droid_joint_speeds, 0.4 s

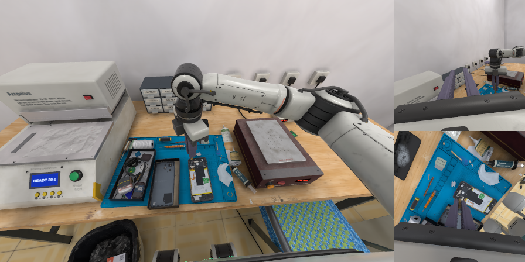R joints 84 14 -79 96 -96 100 148, 422 -11 92, 1 0 -100, -92 -38 -1, 9. L joints 57 129 -70 126 30 47 -114, 377 344 355, 73 -68 1, -68 -73 0, 24. Torso joints 258. Base. Head -5 46. Camera 150 -7 478, 70 -6 -72, -9 -100 0

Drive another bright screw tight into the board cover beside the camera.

[0.04, 0.00, -0.03, -0.03, 0.05, -0.03, -1.65, 1.00, 0.00, 0.00, 0.00, 0.00, 0.00, 0.00, 0.00, 0.81, 0.000, 0.000, 0.000, 0.000, 0.00, 0.00]
